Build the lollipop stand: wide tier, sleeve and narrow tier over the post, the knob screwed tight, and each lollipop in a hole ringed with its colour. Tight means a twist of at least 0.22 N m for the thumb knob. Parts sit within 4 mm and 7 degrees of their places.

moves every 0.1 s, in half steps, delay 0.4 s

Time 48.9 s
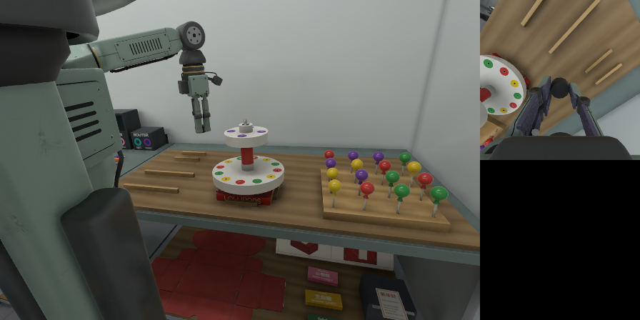C522 R471542430500600501446499584032e399502378

R577454421500444498500e549484518
R575454423500444498500e555484518
R569458427498446500500e557482514
R552480446498458500500e545494514
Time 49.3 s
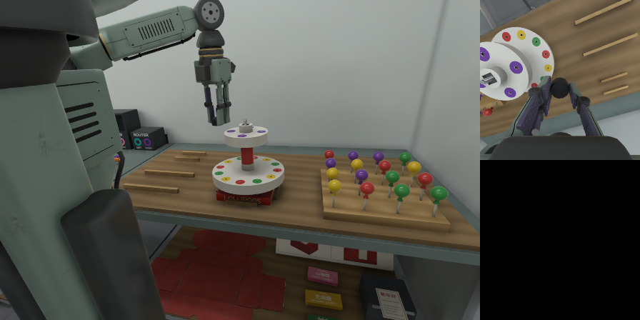C522 R486533413500600500417499556032e406498379

R535500463498470500500e529510519
R515510483e511516516
R506508496e502508508
Re498504502
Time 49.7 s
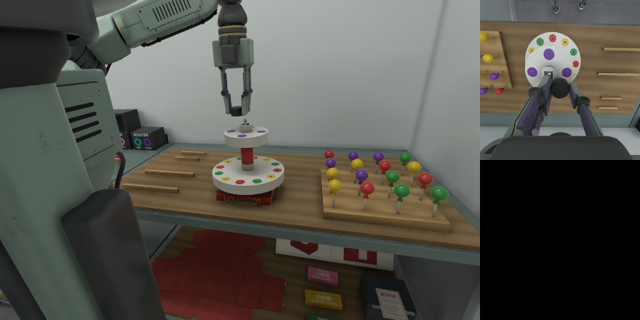C522 R501524397499600501402499521032e416495382

hold
hold
hold
hold
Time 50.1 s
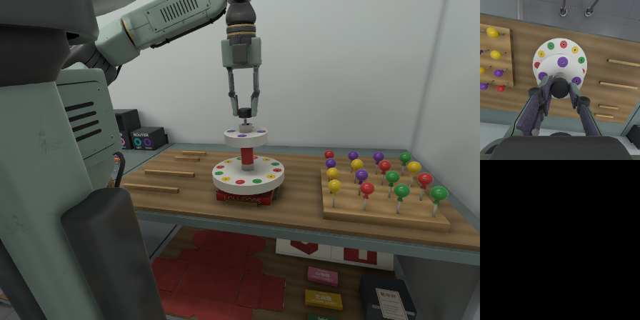C522 R504525394499600500401499512032e420496385

R498502502502500500500
R498506502
R498510500
R500510500
R500510500
R500510500
